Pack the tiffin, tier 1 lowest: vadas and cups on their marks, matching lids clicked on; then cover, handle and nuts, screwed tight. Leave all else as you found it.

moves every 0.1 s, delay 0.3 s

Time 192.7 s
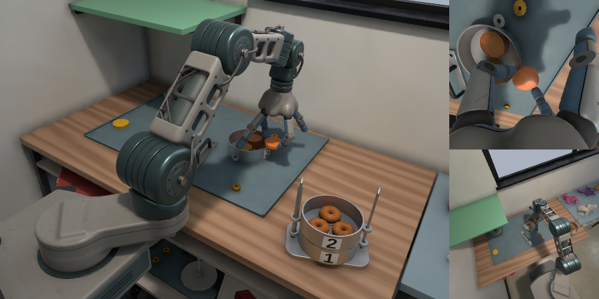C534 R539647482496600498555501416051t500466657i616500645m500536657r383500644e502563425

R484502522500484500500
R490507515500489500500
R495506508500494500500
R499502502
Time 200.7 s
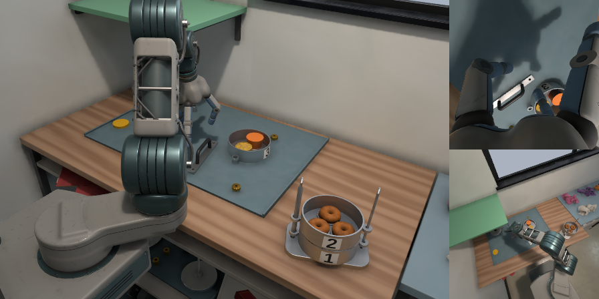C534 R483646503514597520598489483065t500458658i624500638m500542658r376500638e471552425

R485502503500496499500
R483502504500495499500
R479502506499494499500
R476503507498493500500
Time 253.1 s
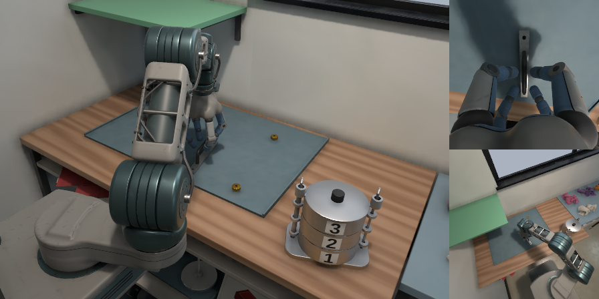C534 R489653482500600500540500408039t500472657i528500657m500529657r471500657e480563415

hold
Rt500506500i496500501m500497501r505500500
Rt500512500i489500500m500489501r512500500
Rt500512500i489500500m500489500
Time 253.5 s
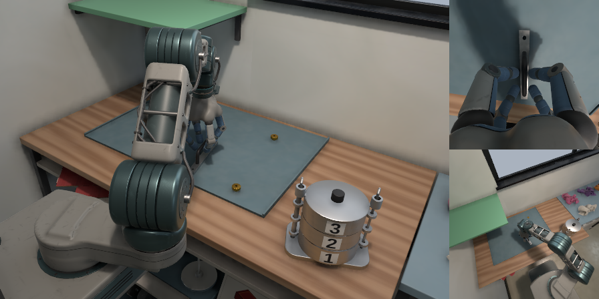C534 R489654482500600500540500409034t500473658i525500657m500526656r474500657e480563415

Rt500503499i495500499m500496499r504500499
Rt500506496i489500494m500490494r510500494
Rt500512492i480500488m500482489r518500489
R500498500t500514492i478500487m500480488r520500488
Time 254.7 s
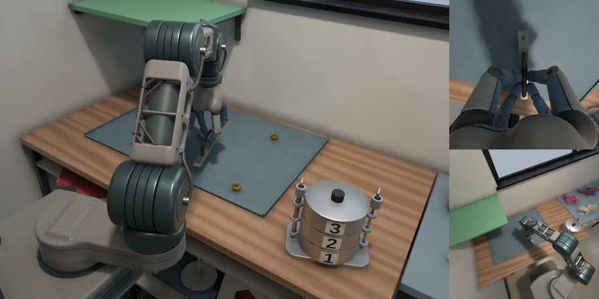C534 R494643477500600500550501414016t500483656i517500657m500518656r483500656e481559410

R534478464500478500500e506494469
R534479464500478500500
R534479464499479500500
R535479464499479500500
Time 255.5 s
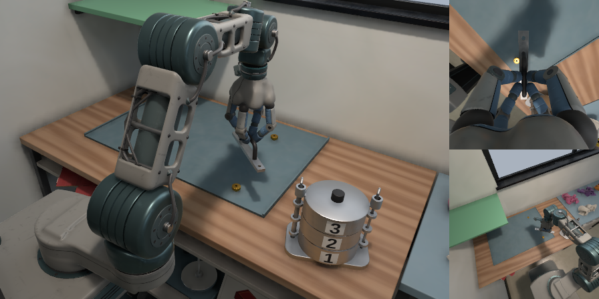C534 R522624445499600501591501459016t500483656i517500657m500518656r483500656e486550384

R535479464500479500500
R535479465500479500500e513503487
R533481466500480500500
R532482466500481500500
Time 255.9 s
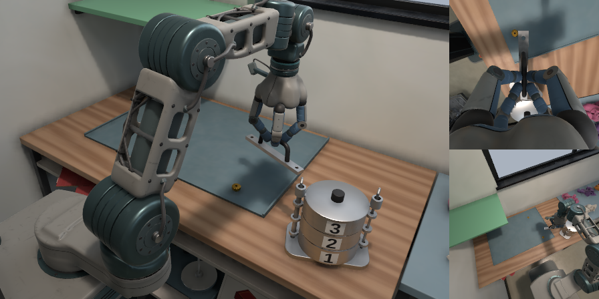C534 R536615429499600501600501490016t500483656i517500657m500518656r483500656e488548375

R529484470499482499500
R526487474499484499500
R524488474500486500500t500511495i479499488m500483491r518499490
R524490475500485500500
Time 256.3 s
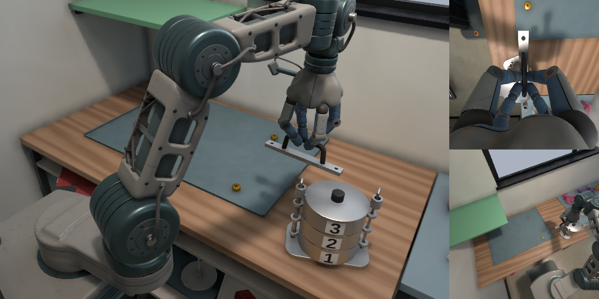C534 R548608415499600502599501517016t500483656i517500657m500518656r483500656e493548370

R525492475499484499500i479499488r518499490e507497515
R522498477499487499500i479499488r518499490e515505500
R515506485499491499500i479499488r518499490e520510483
R508506491500495500500i479499488r518499490e515511484
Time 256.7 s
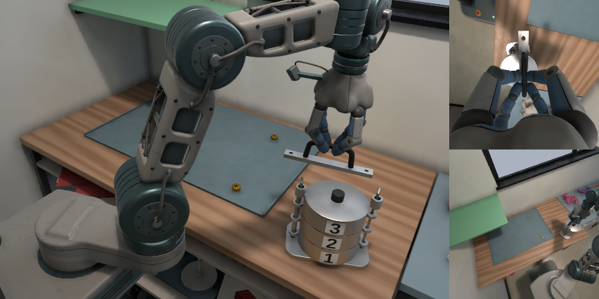C534 R559604402499600501591500542016t500483656i517500657m500518656r483500656e496545372

R502503496i479499488r518499490e506505494
R499501502500500500500i479499488r518498490e501501499
Ri479498487r518498490
Ri479498487r518498490
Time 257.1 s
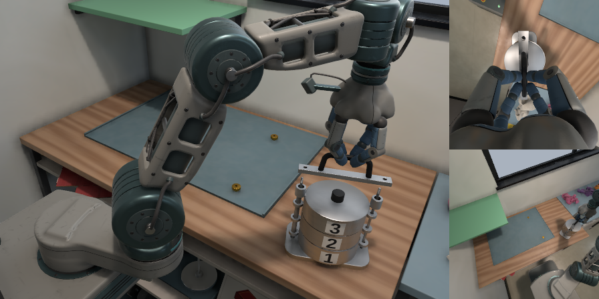C534 R565605396500600501585500553016t500483656i517500657m500518656r483500656e502548369

Ri479498487r518498490
Ri479498488r518498490
R500502500i479498488r518498490
R500509500i479498488r518498490
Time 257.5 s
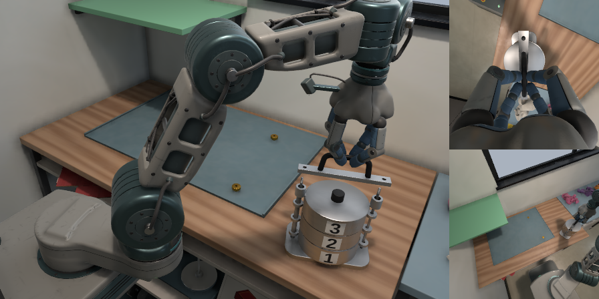C534 R564605396500600500585500553016t500483656i517500656m500518656r483500656e502549369

R500515500i479498488r518498490
R500516500i479498488r518498490
R499513501i479498488r518498490
Ri479498487r518498490
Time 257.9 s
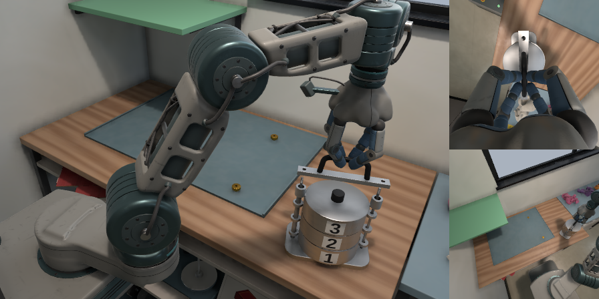C534 R565608396500600500585500553016t500483656i517500656m500518656r483500656e504550367

Ri479498487r518498490
R502503499i478498487r517498490
Ri478498487r517498490
R502501499i478498487r517498490
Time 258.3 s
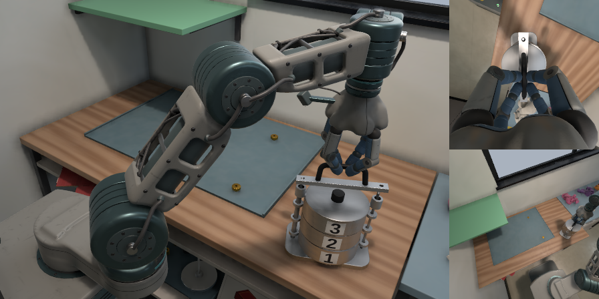C534 R564611397500600500585500553016t500483656i518500656m500517656r483500656e506555364

R502497499i478498487r517498491
R502494500i478498487r517498491
R501493501i478497487m501484491r517497491
R500494502500500500500i478497487m501484491r518497490
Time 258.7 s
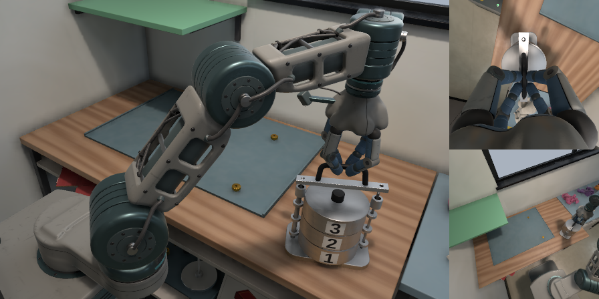C534 R564611397500600500585500553016t500483656i518500656m500517656r483500655e506555363

Ri479497487m501484491r518497490
Ri478497487m501484491r518497490
Ri479497487m501484491r518497490
Ri479497487m501484491r518497490
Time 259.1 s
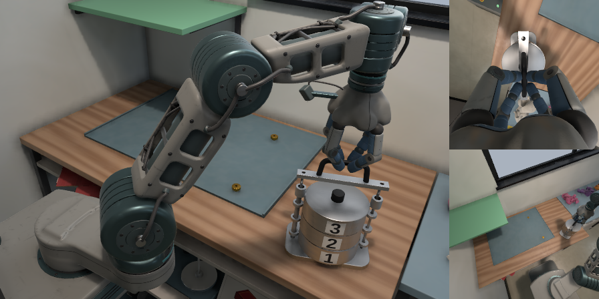C534 R564609397500600501585500552016t500483656i517500656m500518656r483500656e505552365

R500502500i479497487m501484491r518497490
R500508500i479497487m501484491r518497490
R500511500i479497487m501484491r518497490
R500508500i479497487m501484491r518497490
Ri479497487r518497490
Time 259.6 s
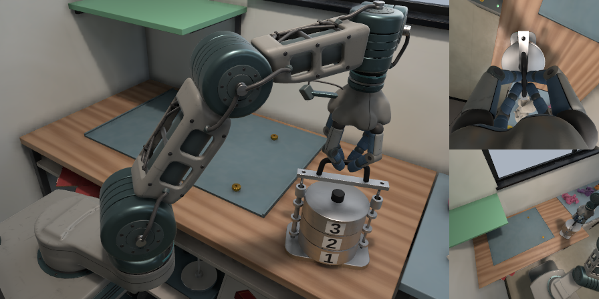C534 R564609397500600500585500552016t500483656i517500656m500518656r483500656e505553365

R498502501i479497488m501483491r518497490
Ri479497488r518497490
R499500500i479497488r518497490
R499496501i479497488r518497490
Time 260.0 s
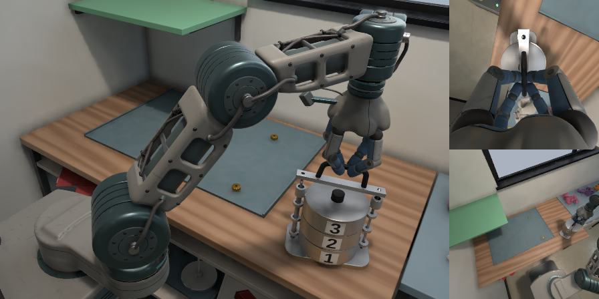C534 R565612397500600501585500552016t500483656i517500655m500518656r483500656e507555364

R499492501i479497488r518497490
R498491498i479497488r518497490
R499494497i479497487r517497490
R500497498i479497487r517497490
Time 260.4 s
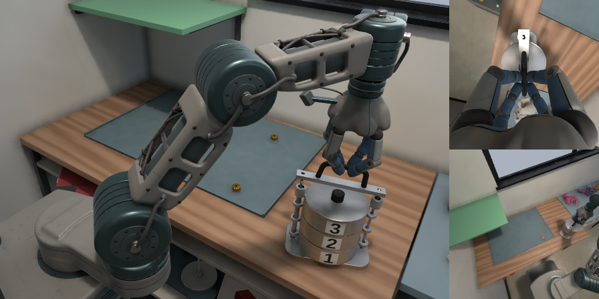C534 R565611397499600501585500552016t500483656i517500656m500518656r483500656e506554364

Ri479497487r517497490
Ri479497488r517497491
Ri479497488r517497491
R500502500i479497488r517497491
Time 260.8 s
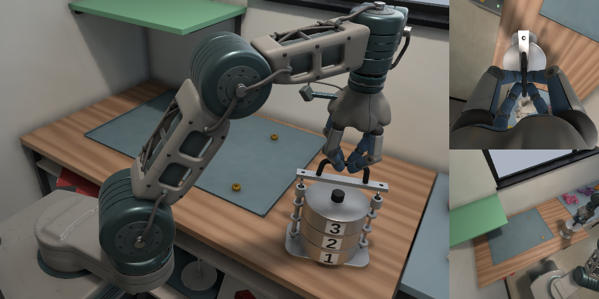C534 R564609396500600501585500552016t500483656i517500656m500518656r483500655e505552365

R500508500i479497487r517497490
R500511499i479497487r517497490
R500508499i479497488r517497491
Rt500512494i479497488m501484492r517497491
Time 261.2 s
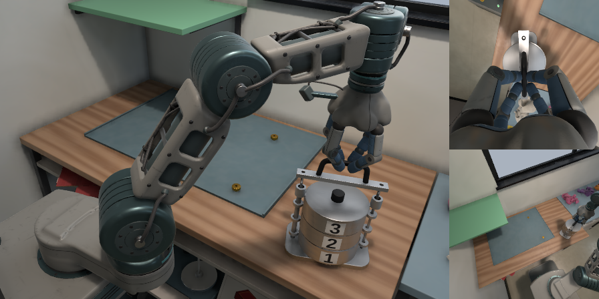C534 R564609396500600500585500552016t500483656i517500656m500518656r483500656e505553365

Ri479497488r517496491
Ri478497488r517496491
R502501499i478496487r517496491
R502497499i478496487m501485492r517496491
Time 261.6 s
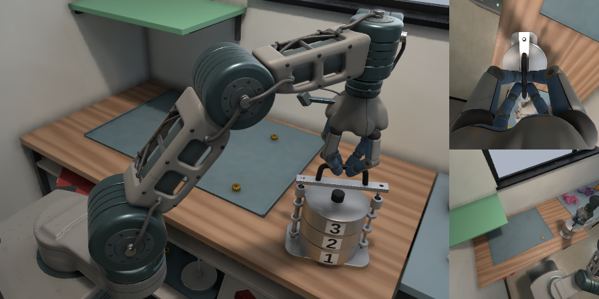C534 R564611396500600500585499553016t500483656i517500656m500517656r484500655e506555363

R502494500i478496487m501485492r517496491
R502494501i478496487m501484492r517496491
R501495502i478496487m501484492r517496491
Ri478496487m501484492r517496491
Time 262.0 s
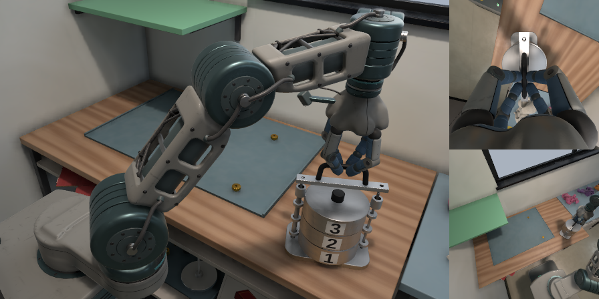C534 R564611396500600500585500553016t500483656i517500656m500518656r483500655e506555363

R500498500i478496487m501484492r517496491
Ri478496487m501484492r517496491
Ri478496487m501484492r517496491
R500502500i478496487m501484492r517496491
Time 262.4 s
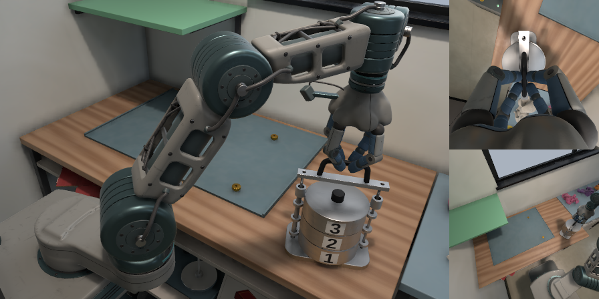C534 R565609397500600501585500552016t500483656i517500656m500518656r483500655e505552365

R500508499i478496487m501484492r517496491
R500511499i478496487m501484492r517496491
R500508500i478496487m501484492r517496491
Ri478496487m501484492r517496491
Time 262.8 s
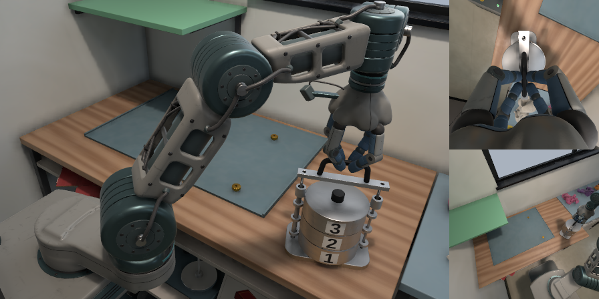C534 R565609397500600500585500552016t500483656i517500656m500518656r483500656e505552365

R500500500i478496487m501484492r517496491
Ri478496487m501484492r517496491
Ri478496487m501484492r517496491
Ri478496487m501484492r517496491
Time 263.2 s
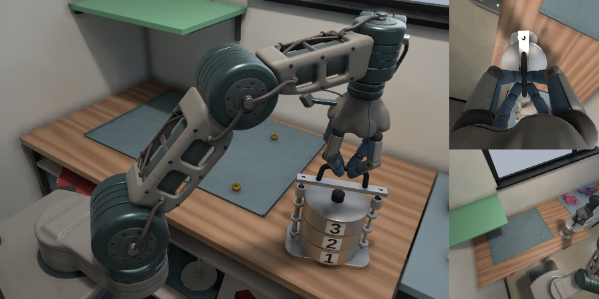C534 R565612397500600500585500552016t500483656i517500656m500518656r483500656e507556363

R500505500i478496487m501484492r517496491
R500512500i478496487m501484492r517496491
R500511500i478496487r517496490
R500510500i481500490m500481490r518500490
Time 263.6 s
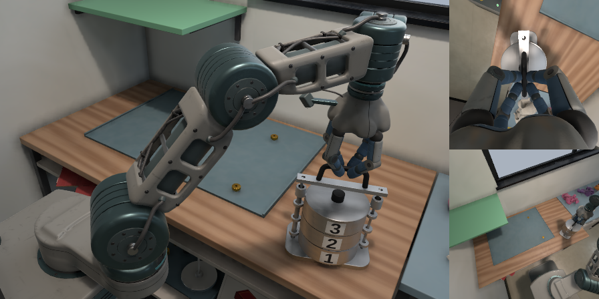C534 R565612396500600500585500552016t500483656i517500656m500518656r483500656e507556363

hold
hold
R501501500
R501495500
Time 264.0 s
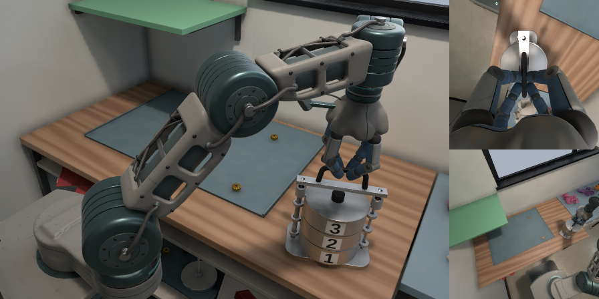C534 R565614396501600501585499552015t500483656i517500656m500518656r484500655e507558362

R501494501
R500495500500499500500
hold
hold
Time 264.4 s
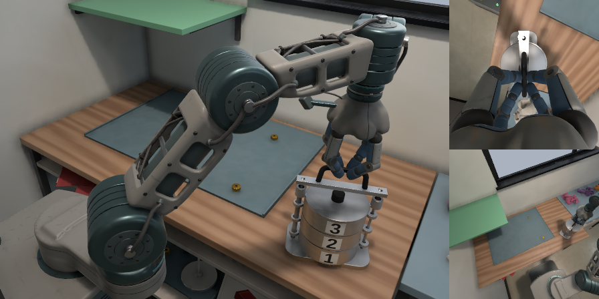C534 R565613396500600501585500553016t500483656i517500656m500518656r484500655e507556363

R500507500
R500514500
R500512499
hold
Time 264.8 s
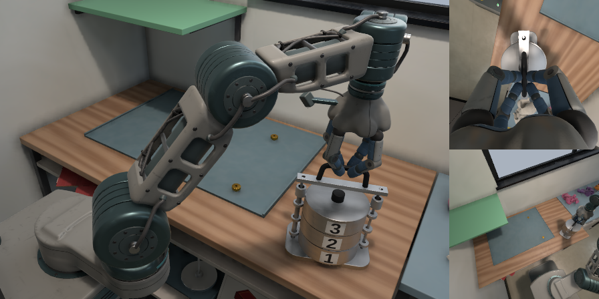C534 R565612396500600501585500553015t500483656i517500656m500518656r483500656e507555364

hold
hold
R501501500499502501500
R501495500
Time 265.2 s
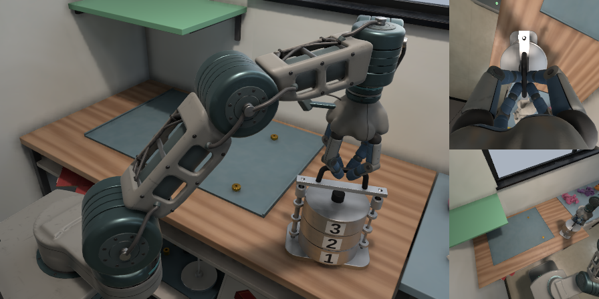C534 R565614396501600501585499553015t500483656i517500656m500517656r484500655e507558362

R501494500
R500495499500501500500
hold
hold
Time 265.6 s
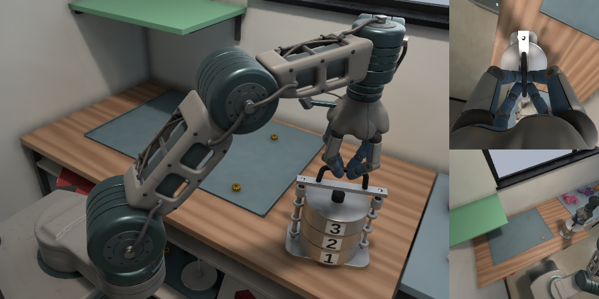C534 R565613397500600500585500552016t500483656i517500656m500518656r484500655e507557363

R500507500
R500514500
R500512500
hold
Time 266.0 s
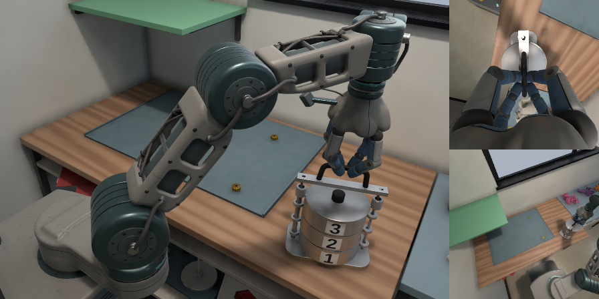C534 R565612396500600500586500551016t500483656i517500656m500518656r483500656e507555363

hold
hold
R501501500
R501495500
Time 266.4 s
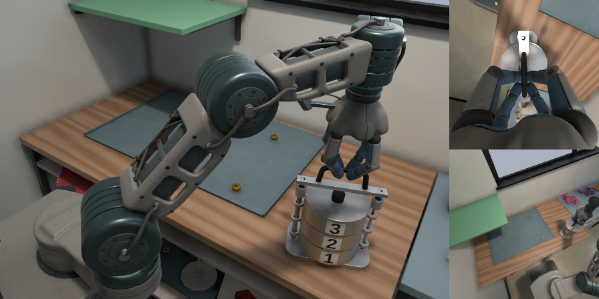C534 R565614396501600501586499552015t500483656i517500656m500517656r484500655e507558362

R501494500500499501500
hold
hold
hold
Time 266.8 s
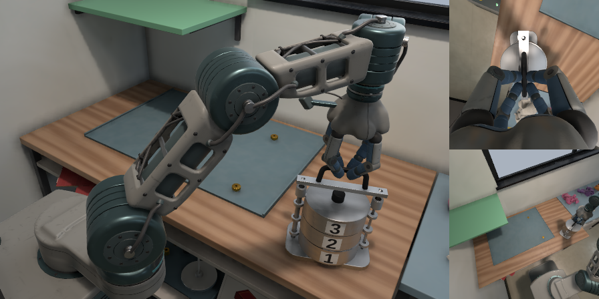C534 R565613396500600500586500552015t500483656i517500656m500518656r484500655e507557363

R500507500
R500514500
R500511500
hold
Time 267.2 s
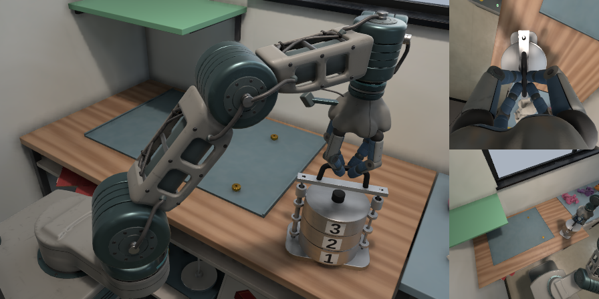C534 R565612396500600501585500552015t500483656i517500656m500518656r483500656e507555364

hold
hold
R501501499t500509495i485500492m500486492r514500493
Rt500503499i495500498m500495498r505500498
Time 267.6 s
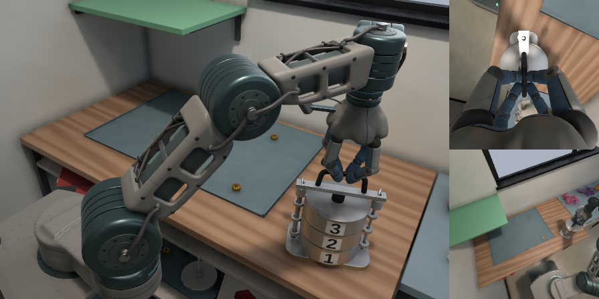C534 R565616397500600500585500552015t500483656i517500656m500518656r484500655e508559362

Rt500499500i501500500m500501500r499500500
Rt500497500i503500500m500503500r497500500
Rt500495500i505500500m500505500r495500500
Rt500493500i506500500m500507500r493500500
Rt500493501i506500501m500507501r492500501
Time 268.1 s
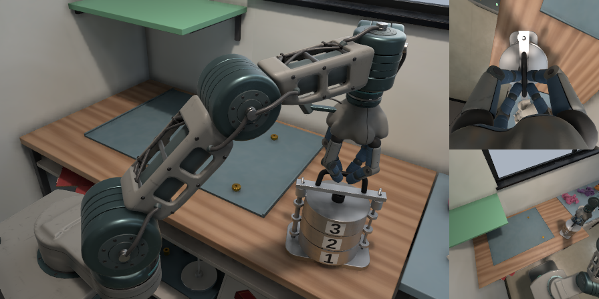C534 R565616396500600501585500552018t500482656i519500657m500519656r482500656e508559362

Rt500496501m500504501r495500502
R500498500t500499501i502500501m500501501
R500488500
R499478501
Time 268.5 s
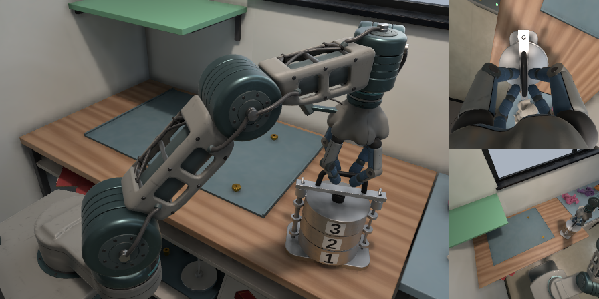C534 R565616396500600501585500552033t500474657i525500657m500526657r475500656e508559362

R496476506r501500500
R492481510
R485492518499499500500
R479503525499498499500
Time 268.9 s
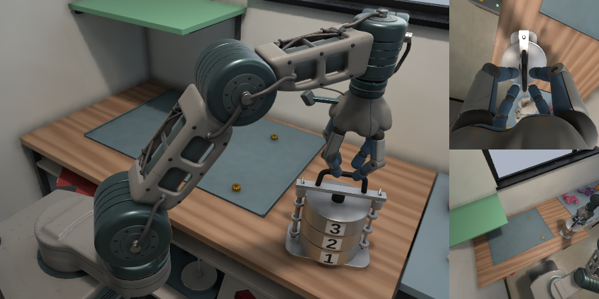C534 R565610396500600501585500552034t500474658i527500658m500526658r473500658e506554364

R473515530499497500500
R468523532
R465529533500498500500
R463532531
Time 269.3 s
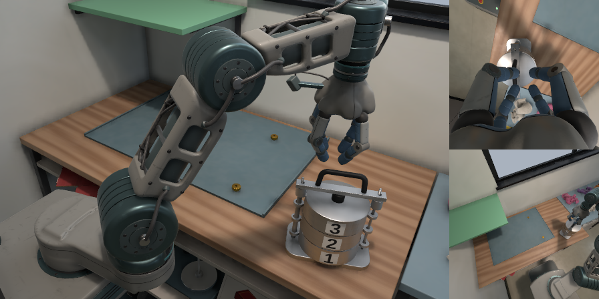C534 R558608405500600500584500554034t500474658i527500658m500526658r474500658e503551368

R463534528501499501500
R463535528501499501500
R464535528
R463535528501498500500
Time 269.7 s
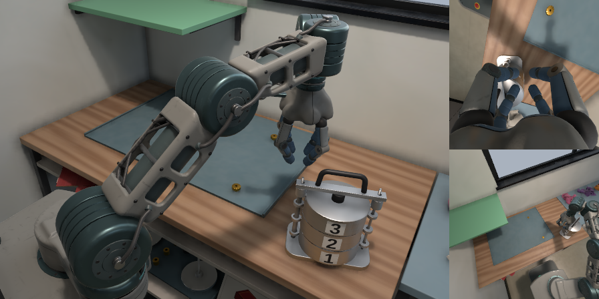C534 R546618417501600499583500556034t500474658i527500658m500526658r474500658e501563370

R464535528
R464535527
R466537526500499501500
R469538524
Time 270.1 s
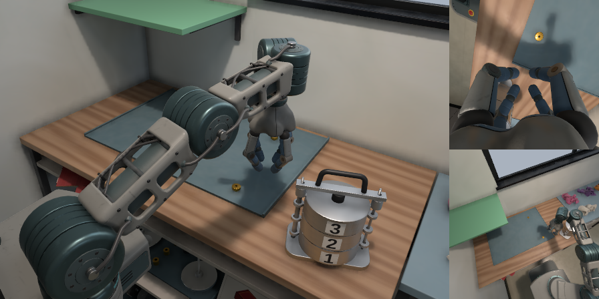C534 R529635432501600500582500558034t500474658i527500658m500526658r474500658e494577377

R479536517
R488531509501499500500
R495519503
hold
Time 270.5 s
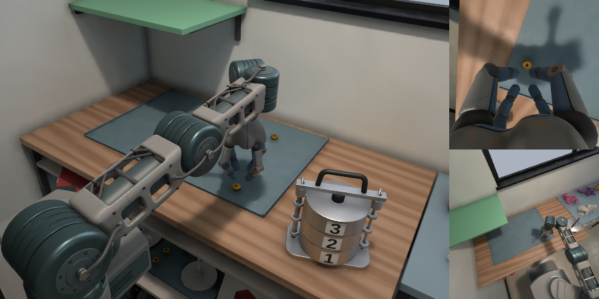C534 R515651443500600499581500558034t500474658i527500658m500526658r474500658e488593384

hold
hold
hold
hold
R500506500t500498500i501500500m500502500r498500500
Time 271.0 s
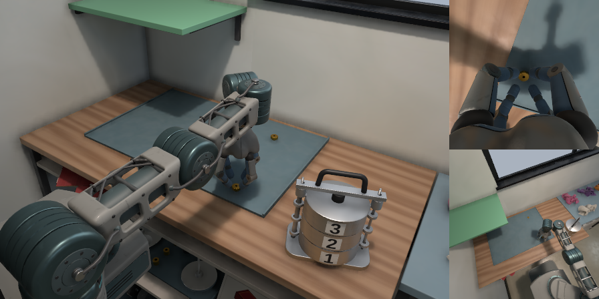C534 R513658445500600500581500559034t500474658i527500658m500526658r474500658e486602386

R500512500
R500513500
R500510499
R500506499
hold
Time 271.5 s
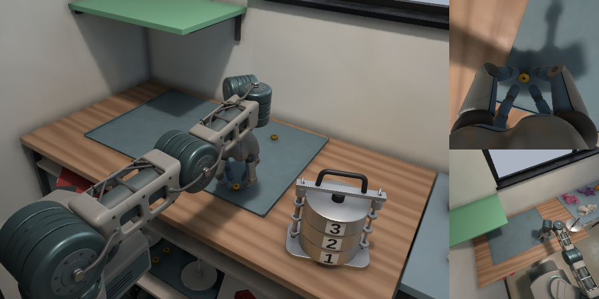C534 R513660444500600500581500559036t500472658i527500658m500528658r473500658e486604386

hold
hold
Rt500512500i488500500m500488500r513500500
hold
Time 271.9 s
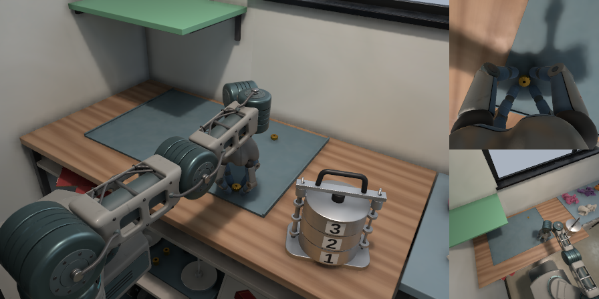C534 R513663444500600500581500559038t500472658i528500658m500528658r472500658e486607386

Rt500504499i497500499m500496499r504500499
Rt500504497i493500496m500493496r507500496
Rt500507496i487500493m500488493r512500493
Rt500510495i484500492m500485492r516500492
R500495500t500509496m500486494r515500493
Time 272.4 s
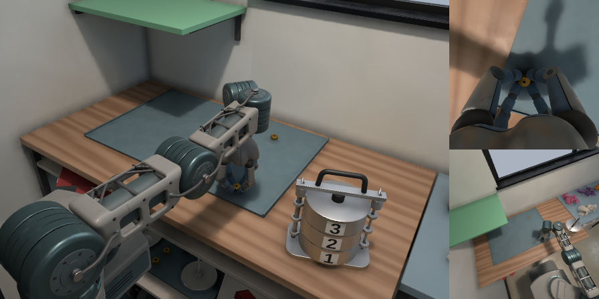C534 R513663444500600500581500559021t500481658i520500659m500521658r480500659e486607386

R501486500i485500493r514500493
R504476496
R508467490500501500500
R514462482m500486493
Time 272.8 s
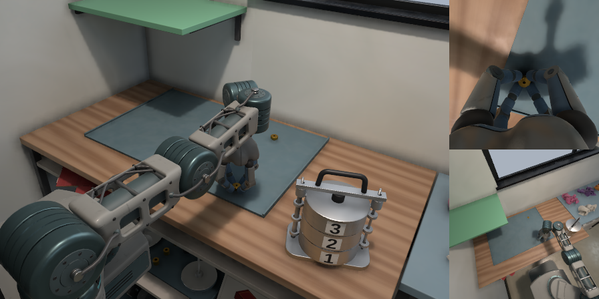C534 R513662444500600500581500559019t500482656i519500657m500519656r481500657e486606386

R518461477499501500500
R521462474499502500500
R521462473
R522463472500502500500
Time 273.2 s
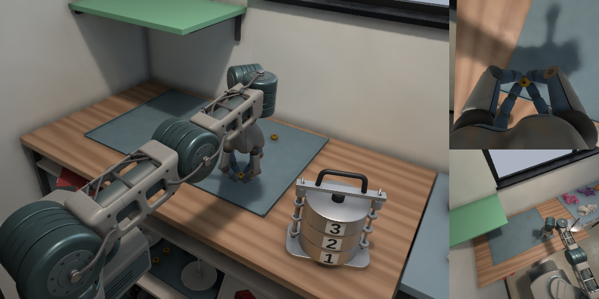C534 R517649440500600500581499558019t500482656i519500657m500519657r481500657e487593383

R522463472500502500500
R523464472499502500500
R523464472499502500500
R524466471
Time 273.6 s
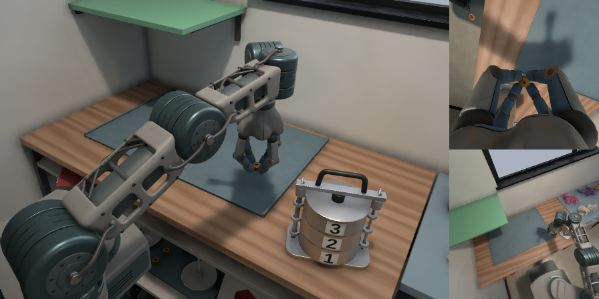C534 R525633428501600500583500556019t500482656i519500657m500519657r481500657e489577375

R525469469500501500500
R524476469500502500500
R522484472
R519494478500501500500
